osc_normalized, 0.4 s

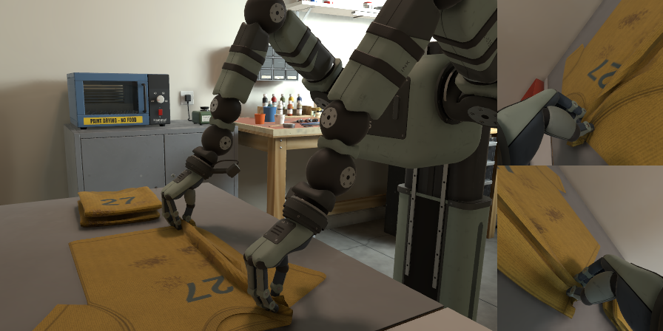R 518 -182 15, 1 0 -100, 100 -1 1, 1, tips 13 28 105, 19 42 106, 4 41 106, -10 38 102. L 526 180 14, 1 0 -100, -100 0 -1, 2, tips 13 -27 105, 18 -42 105, 2 -41 105, -11 -40 103. Base. Camera 818 638 310, -49 -85 -19, -87 50 1

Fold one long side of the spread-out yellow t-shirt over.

[-0.015, -0.002, 0.231, 0.000, 0.000, 0.000, 1.00, 0.000, 0.000, 0.000, 0.000, 0.000, 0.000, 0.000, 0.000, 0.000, 0.000, 0.000, 0.000, -0.023, 0.005, 0.237, 0.000, 0.002, -0.007, 1.00, 0.000, 0.000, 0.000, 0.000, 0.000, 0.000, 0.000, 0.000, 0.000, 0.000, 0.000, 0.000, 0.000, 0.000, 0.000]
